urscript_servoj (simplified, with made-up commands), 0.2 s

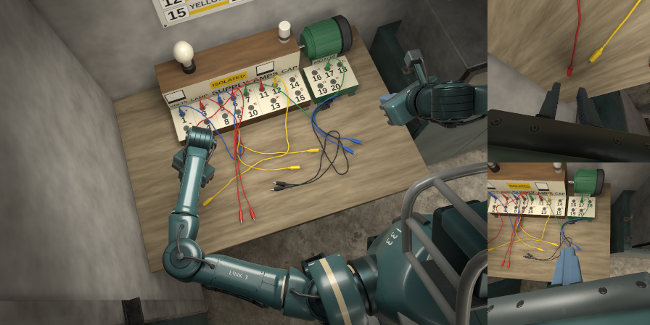R joints 149 26 -105 109 -67 75 63, 400 -41 1260, 53 8 -84, 26 -96 7, 0. L joints 88 61 -93 86 -106 108 -30, 444 469 970, -25 40 -88, -79 -61 -5, 28. Torso joints 412. Base. Camera 80 329 2051, 34 -3 -94, -30 -95 -8
right: servoj([2.6075, 0.4465, -1.8304, 1.9103, -1.1655, 1.3165, 1.1069])
right: rq_move(255)
left: servoj([1.5392, 1.0718, -1.6312, 1.4946, -1.8541, 1.8886, -0.5155])
left: rq_move(190)
set_torso([0.412])
set_base([0.000, 0.000, 0.0000])

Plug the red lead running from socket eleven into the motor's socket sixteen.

right: servoj([2.6073, 0.4480, -1.8307, 1.9109, -1.1658, 1.3164, 1.1064])
right: rq_move(254)
left: servoj([1.4672, 1.0848, -1.6747, 1.4452, -1.8892, 1.8406, -0.5896])
